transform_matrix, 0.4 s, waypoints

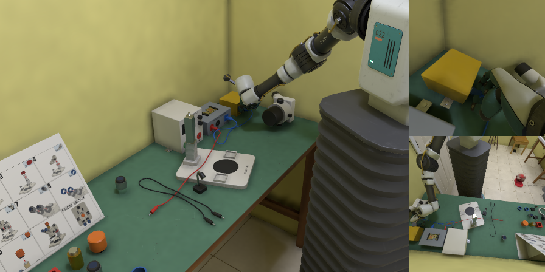R 52 -777 744, 15 -26 -95, -86 -52 0, 5, tips 16 33 107, 18 61 109, 6 46 62, -10 43 55, -22 42 51. Base. Camera 757 680 1570, -28 -81 -51, -94 35 -4
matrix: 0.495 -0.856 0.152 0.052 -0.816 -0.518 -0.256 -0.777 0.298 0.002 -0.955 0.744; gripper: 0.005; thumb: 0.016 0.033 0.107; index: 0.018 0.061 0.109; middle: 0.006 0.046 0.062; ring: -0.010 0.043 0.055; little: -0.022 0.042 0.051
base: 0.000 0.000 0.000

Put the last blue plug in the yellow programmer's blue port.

matrix: 0.435 -0.882 0.179 0.061 -0.849 -0.468 -0.246 -0.786 0.301 -0.044 -0.953 0.747; gripper: 0.000; thumb: 0.021 0.061 0.087; index: 0.024 0.033 0.086; little: -0.021 0.042 0.051
